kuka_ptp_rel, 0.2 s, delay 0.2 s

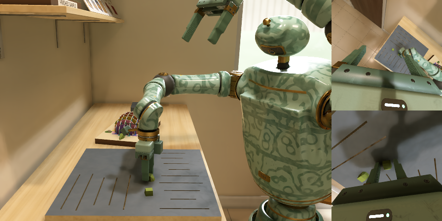R joints 106 21 -97 83 -119 100 71, 576 -85 38, 1 1 -100, -64 -77 -1, 37. L joints 154 22 -86 80 150 -129 106, 522 107 473, 53 0 -85, 0 -100 0, 110. Torso joints 198. Base. Camera 916 751 490, -42 -87 -26, -90 43 2

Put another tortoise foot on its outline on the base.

R: PTP_REL {A1 0.00, A2 0.01, A3 -0.01, A4 0.05, A5 0.03, A6 0.02, A7 0.02}
